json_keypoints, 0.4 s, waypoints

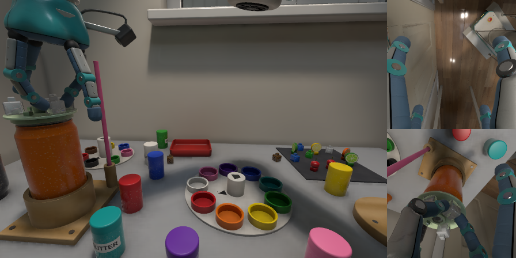R 464 -84 202, 13 12 -98, -45 89 5, 14, tips 0 -13 122, 75 0 122, 0 15 123, -82 0 120. L 389 266 340, 0 0 -100, 0 -100 0, 126, tips 0 73 123, 73 0 123, 0 -73 123, -73 0 123. Base. Head -42 16. Camera 147 -62 232, 71 -64 -28, -67 -74 0
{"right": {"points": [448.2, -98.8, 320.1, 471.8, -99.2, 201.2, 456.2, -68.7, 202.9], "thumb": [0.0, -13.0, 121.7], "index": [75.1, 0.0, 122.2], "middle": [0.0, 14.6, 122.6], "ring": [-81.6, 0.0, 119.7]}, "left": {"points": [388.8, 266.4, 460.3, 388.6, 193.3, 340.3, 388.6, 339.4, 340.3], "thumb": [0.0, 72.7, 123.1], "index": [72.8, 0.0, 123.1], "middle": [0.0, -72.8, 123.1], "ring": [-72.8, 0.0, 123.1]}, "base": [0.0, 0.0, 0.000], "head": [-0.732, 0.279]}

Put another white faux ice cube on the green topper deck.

{"right": {"points": [449.2, -99.0, 319.3, 472.9, -101.6, 200.1, 455.4, -67.2, 202.1], "thumb": [0.0, -14.6, 121.5], "index": [78.1, 0.0, 121.2], "middle": [0.0, 17.0, 122.5], "ring": [-82.7, 0.0, 118.6]}, "left": {"points": [388.6, 266.3, 460.3, 388.3, 193.2, 340.4, 388.3, 339.3, 340.3]}, "base": [0.1, 0.0, -0.001]}
